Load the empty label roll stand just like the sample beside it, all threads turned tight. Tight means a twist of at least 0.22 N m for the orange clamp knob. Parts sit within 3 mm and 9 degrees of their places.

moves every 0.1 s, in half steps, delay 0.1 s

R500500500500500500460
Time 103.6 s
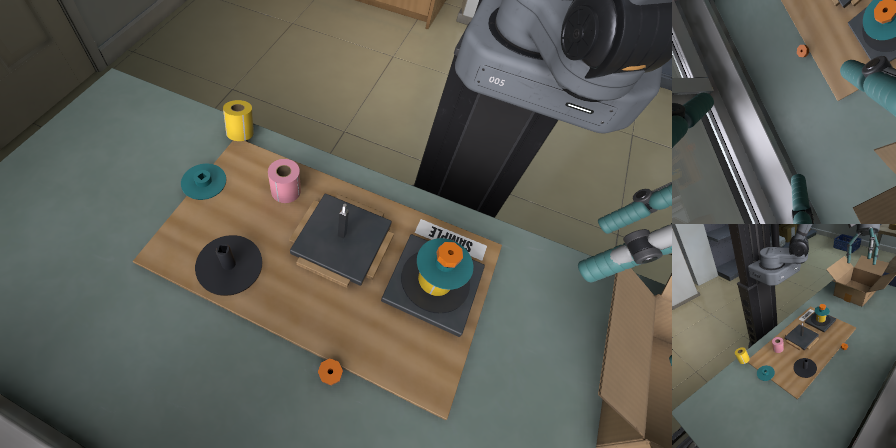C558 R563576287439579495526526593128e597507348

R492504503492510499460
R480508511477524497460
R468514519467538495460
R462516523459548494460
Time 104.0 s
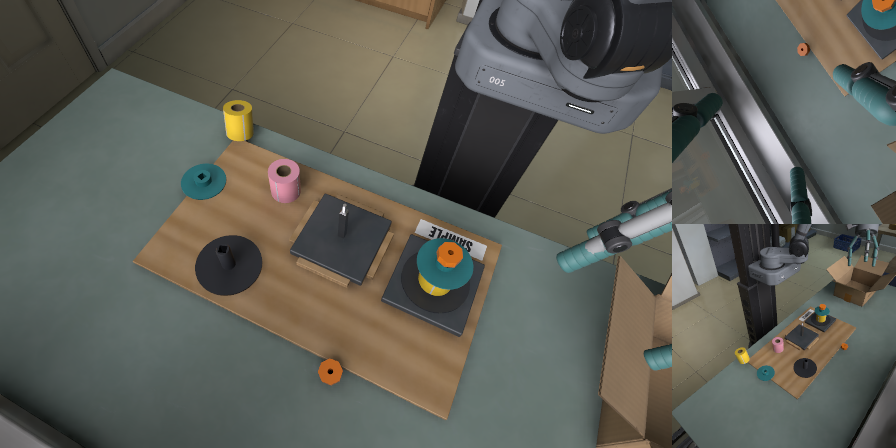C558 R559578289440579493542539582107e595506351

R459518524456552492460
R459518526455552489460
R459518526455554489460
R459518524455554489466
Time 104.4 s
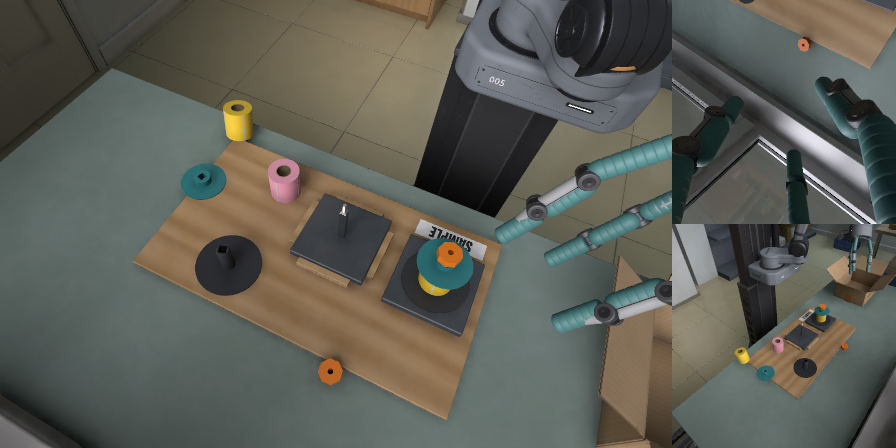C558 R550582295441580490570557542071e591504358

R459518524455552489500
R459518526455554489500
R459516526457554488500
R459518524455554488500
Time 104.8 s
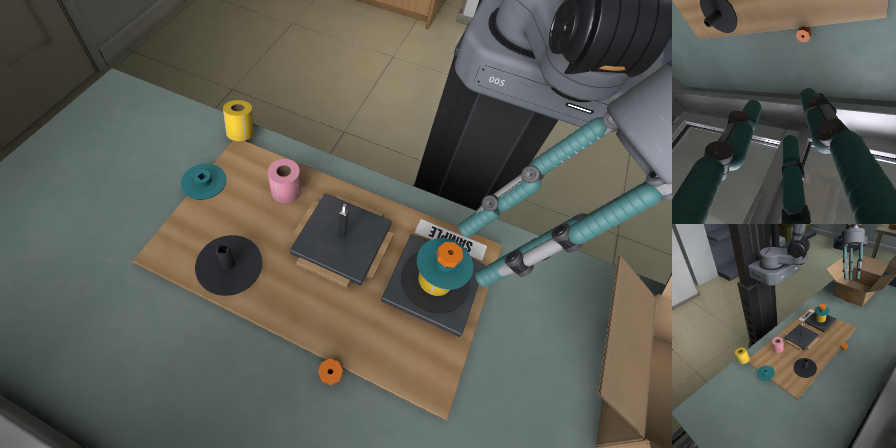C558 R541586300442580486581557490046e588504364

R459518524455554488500
R459518526456554486500
R459518524456552486500
R459518524456552486500
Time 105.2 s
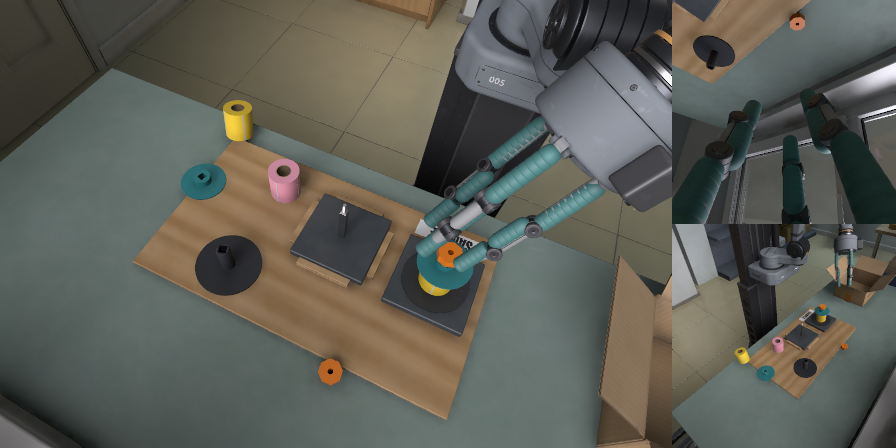C558 R532590306443580482571538441046e586503369

R459518524457554484500
R459518526457554484500
R457518525459554485500
R457518525457554484500
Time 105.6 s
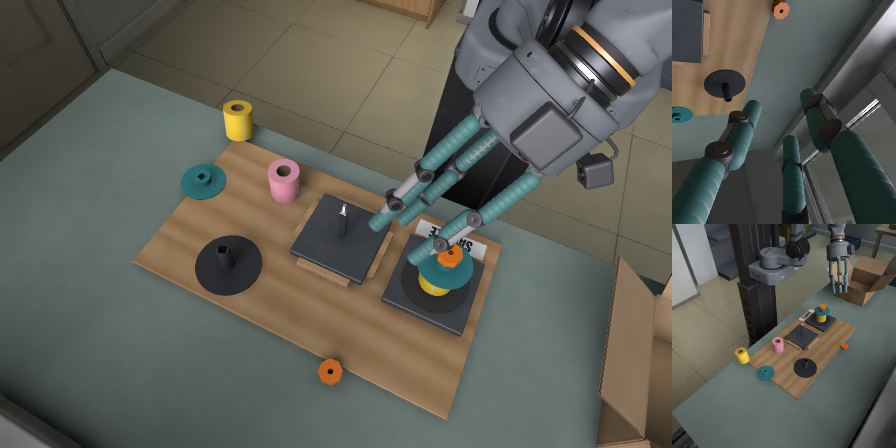C558 R522594311444580479542506409046e584503372

R459518524458552482500
R459518524458552482500e500500496
R459518526458554482500e505500483
R461518525458554480500e504500476
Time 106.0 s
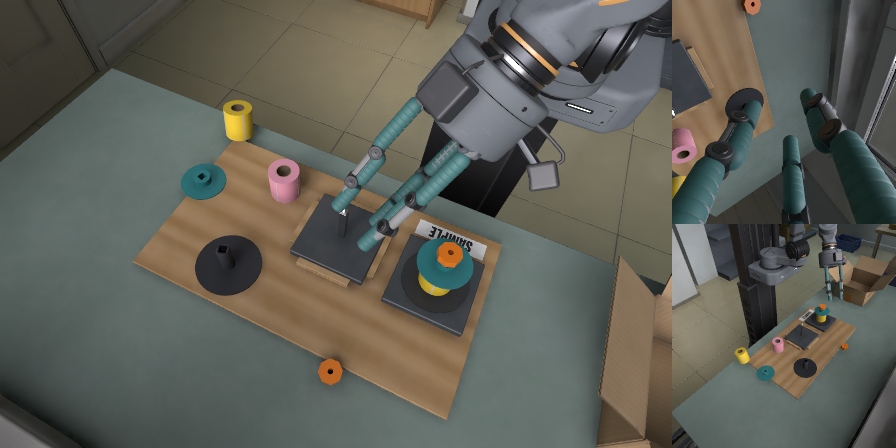C558 R513599317445580475501471404046e583503370

R459516524458554480500e498502473
R457516525458554480500e489504476
R454520526458552480500
R452524527460552481500
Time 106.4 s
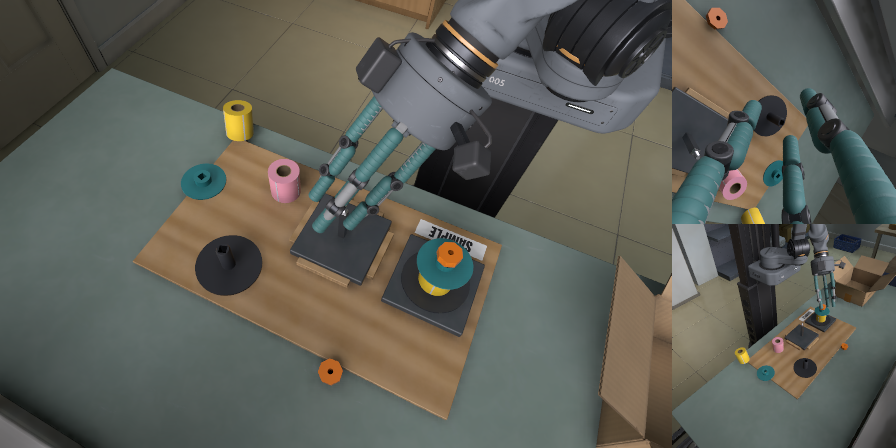C558 R505603321447580472464449422046e582504366

R448534530459552478500
R447546534459552478500e433518489
R441558538460552477500e419528492
R441566536460550477500e398534500
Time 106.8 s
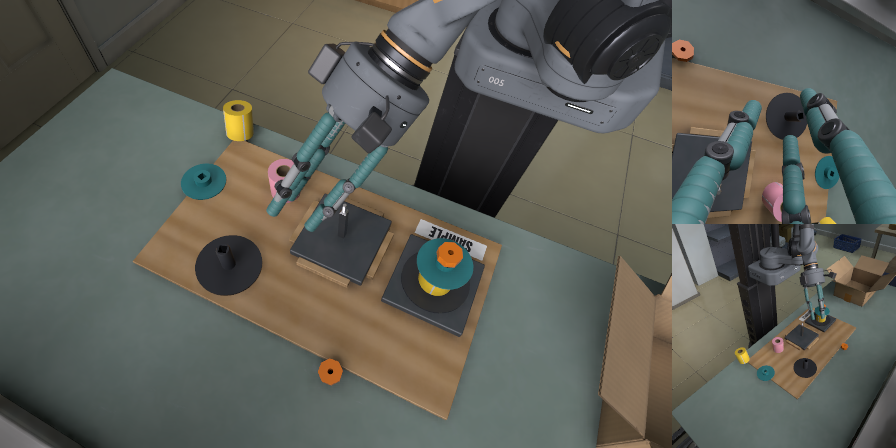C558 R492614329448579468427439469046e564508363

R439572537460548477500e385540510
R436578538462544477500
R439578537464542478500
R441578536466542477500
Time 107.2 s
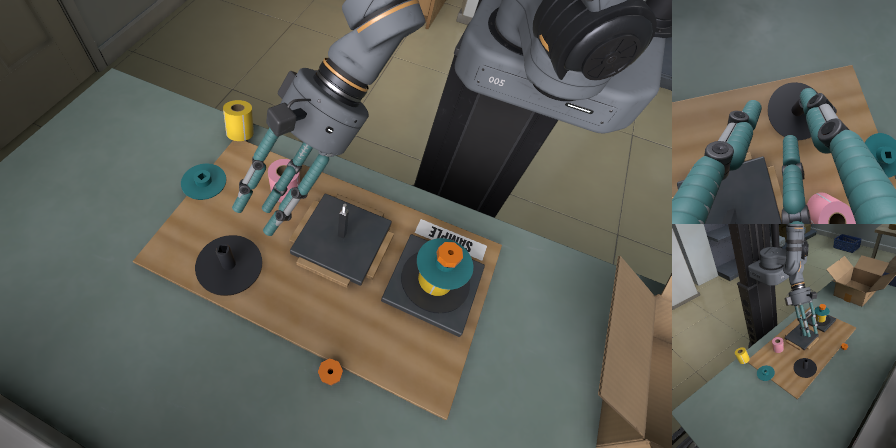C558 R479630337450578462414451515046e538518367

R448570530470536479500
R459556524475528483500
R476536516485518489500
R491514505
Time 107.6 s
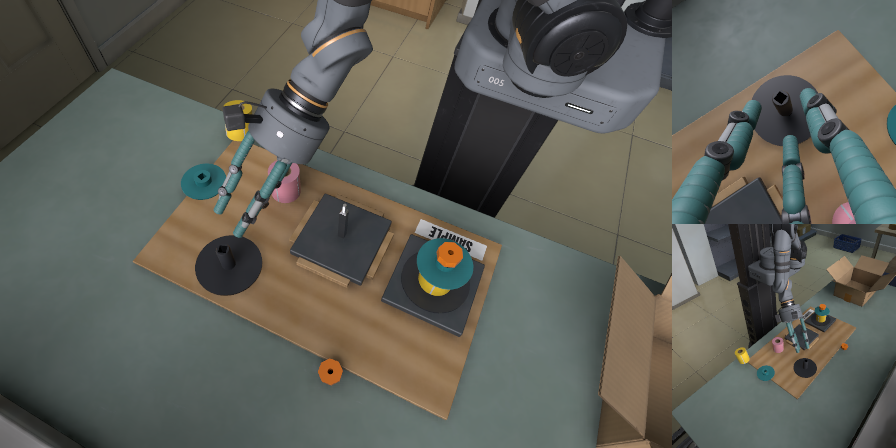C558 R470642343451577459415467541046e522528372

R500502500500500500500
hold
R500500500500500500500
R499506493500506500500
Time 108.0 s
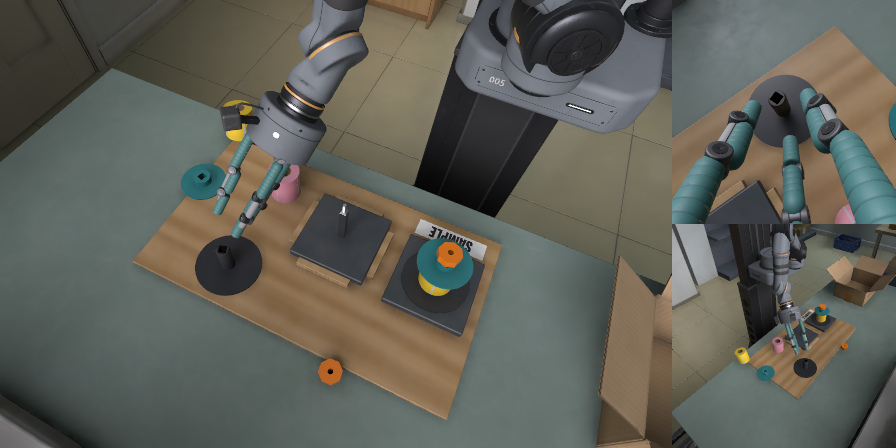C558 R469643343451577459415468542046e520529373

R495514481501516498500
R494524473503520499500
R492536473503518499500
R491542481500512500500
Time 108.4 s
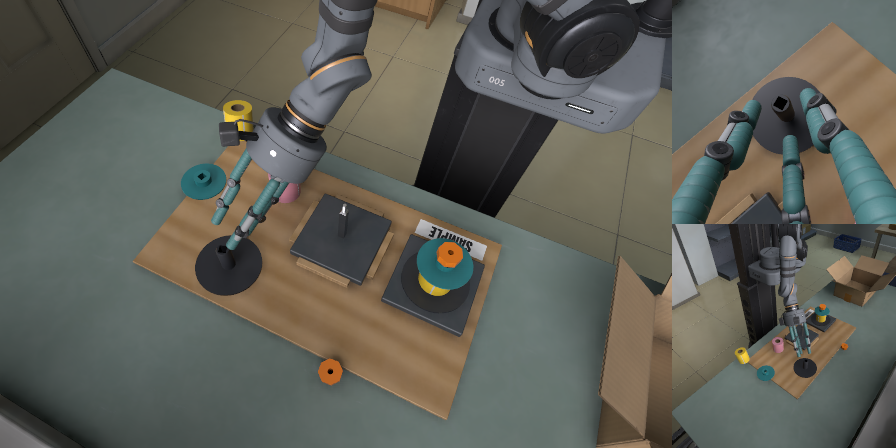C558 R468648338447578466421469552046e521534365

R489542489500506500500
R489538495
R490534493500500500460
R493526495500500500460
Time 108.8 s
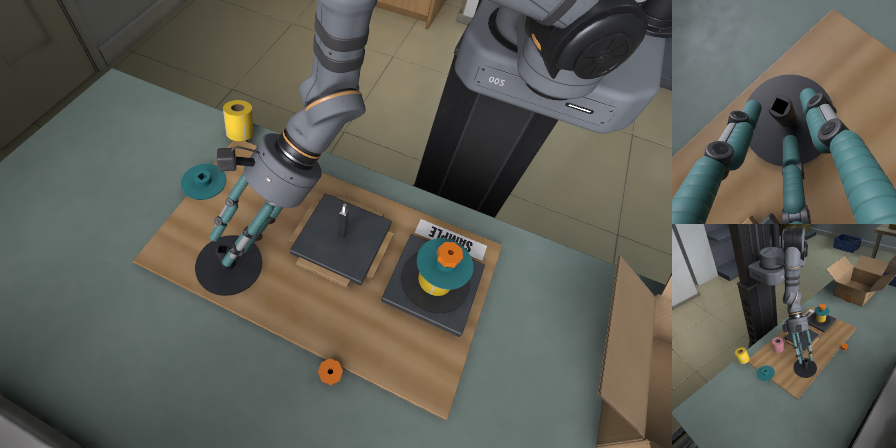C558 R466656336446578467422469554046e518540363

R499512497502500501460
R501504498502500501461
R500502500500500500500
hold
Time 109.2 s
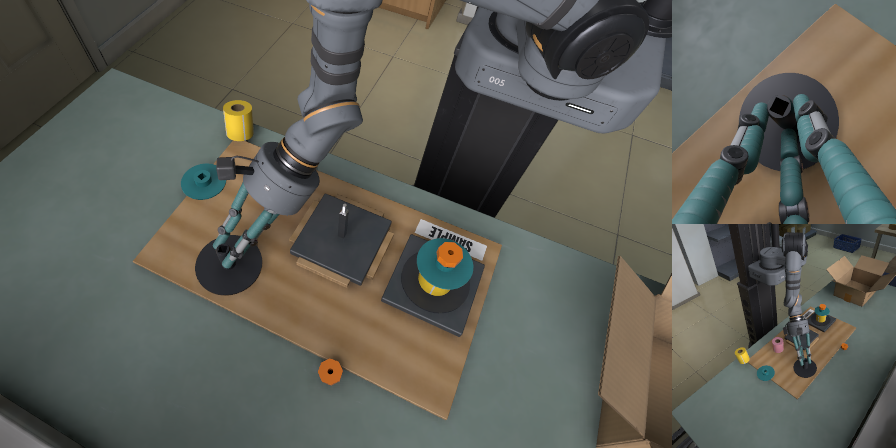C558 R465659336446577468422468554029e517544362

hold
R503476503
R507446509500504500500
R517430527500512500500
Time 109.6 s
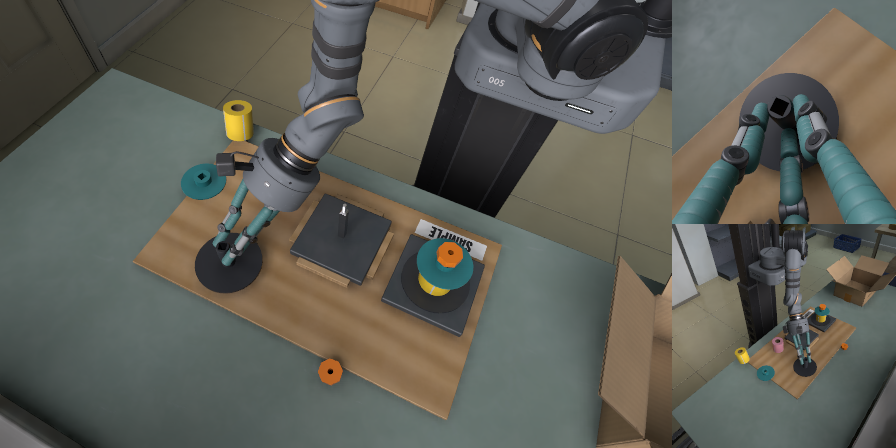C558 R466653337445578468423468555028e520538363

R528426542501518498500
R536426554501524498500
R540430560500528500500
R541432563499528502500
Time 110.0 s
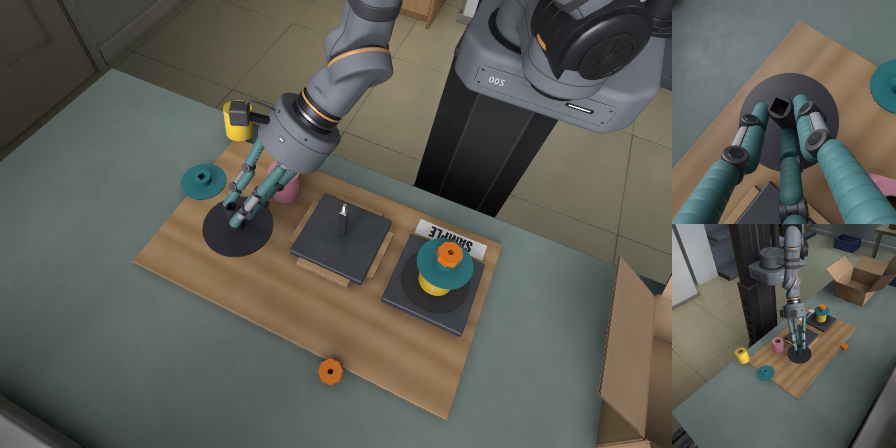C558 R474637348441578478433469567028e534523366

R541434563499528502500e591448517
R534444553499524502500e589464512
R526460537501516503500e566476508
R511480520502510501500e538488503
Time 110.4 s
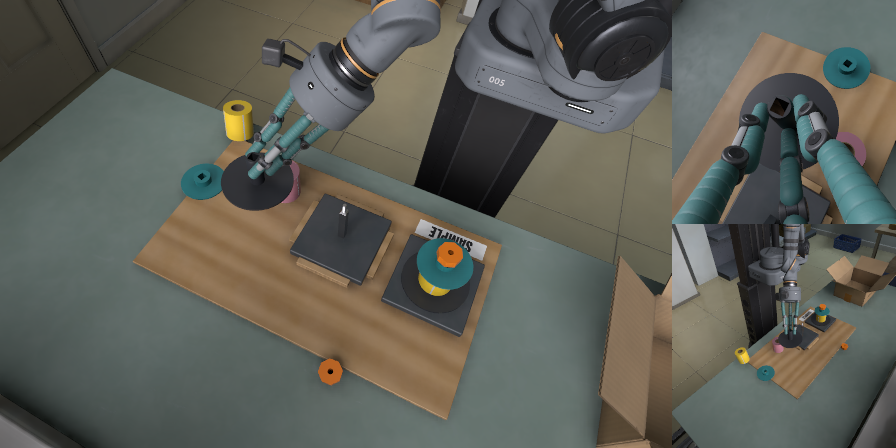C558 R481626358437577486445468577028e548516369

hold
R497500501
hold
R505500498
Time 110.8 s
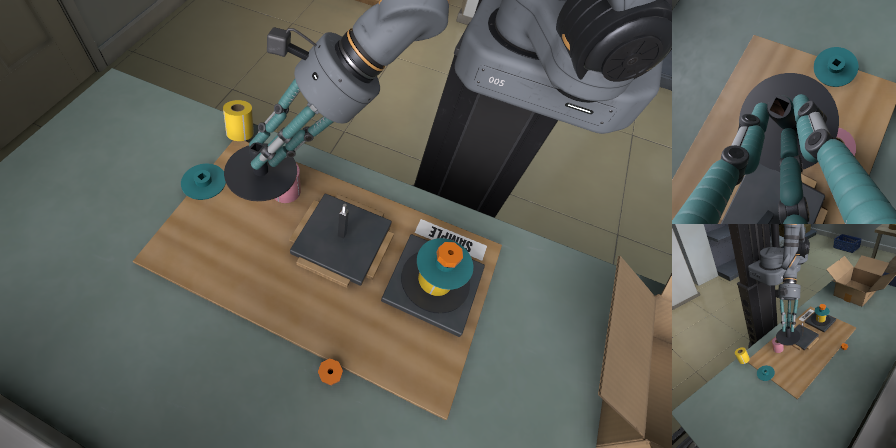C558 R482624360437577489447468579028e553514369

R523502492
R543504486500498500500e538502497
R557504483e550504495
R564504482e551504493
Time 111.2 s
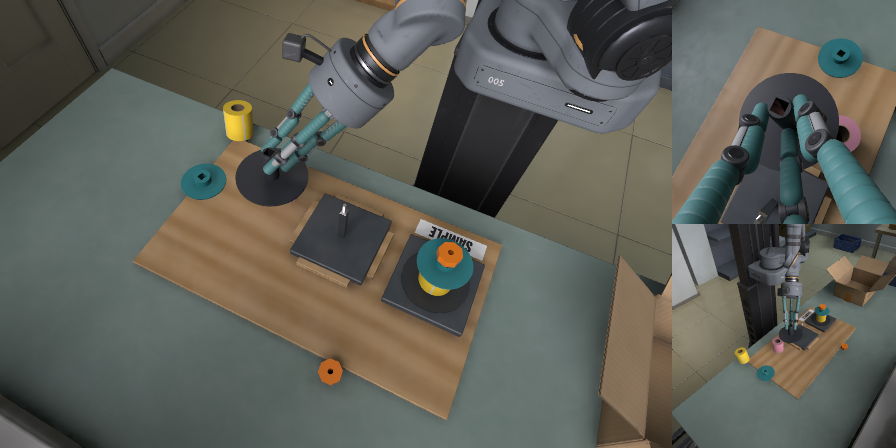C558 R490625357437577488446468578028e560515368

R565508480e555502493
R563508479501498498500e552504496
R563506479e553502499
R562506481e549502497
